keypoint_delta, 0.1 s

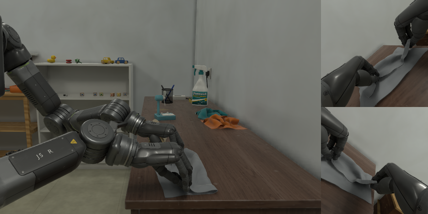R 54 277 553, 53 84 8, 83 -54 13, 0, tips 14 43 124, 21 50 126, 5 47 126, -12 47 122, -28 49 109. L 46 285 710, 47 87 -10, -86 48 18, 0, tips 14 -41 126, 22 -53 126, 3 -51 126, -13 -47 122, -28 -49 109. Base. Camera 1108, 0 18 98, 100 -1 0

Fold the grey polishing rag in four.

R495499500504498498503498497t503521491i499487494m500495497r500500500l500500500 L491496502t503475490i498514494m501506497r500500500l500499500
